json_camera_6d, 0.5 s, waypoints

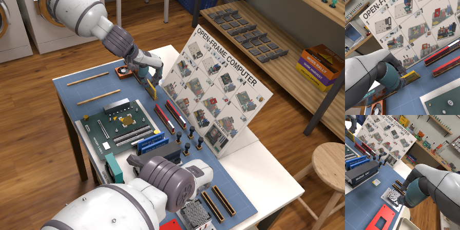R 41 207 816, -8 66 75, 73 -47 49, 10, tips 21 36 154, 24 79 154, 9 54 93. L -90 -129 1259, -8 65 75, -86 34 -38, 2, tips 22 -45 153, 35 -67 154, 10 -67 155. Camera 926, 8 -66 -75
{"right": {"position": [0.041, 0.207, 0.816], "rotation": [-0.678, -0.583, 0.448, 0.731, -0.472, 0.493], "gripper": 0.010, "thumb": [0.021, 0.036, 0.154], "index": [0.024, 0.079, 0.154], "middle": [0.009, 0.054, 0.093]}, "left": {"position": [-0.090, -0.129, 1.259], "rotation": [0.507, 0.675, -0.535, -0.859, 0.342, -0.382], "gripper": 0.002, "thumb": [0.022, -0.045, 0.153], "index": [0.035, -0.067, 0.154], "middle": [0.010, -0.067, 0.155]}}

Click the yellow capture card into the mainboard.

{"right": {"position": [0.040, 0.207, 0.816], "rotation": [-0.678, -0.583, 0.448, 0.731, -0.472, 0.492], "gripper": 0.009, "thumb": [0.021, 0.036, 0.154], "index": [0.023, 0.078, 0.155], "middle": [0.009, 0.054, 0.092]}, "left": {"position": [-0.107, -0.148, 1.204], "rotation": [0.507, 0.675, -0.536, -0.859, 0.340, -0.383], "gripper": 0.000, "thumb": [0.026, -0.079, 0.137], "index": [0.030, -0.049, 0.146], "middle": [0.007, -0.049, 0.144]}}
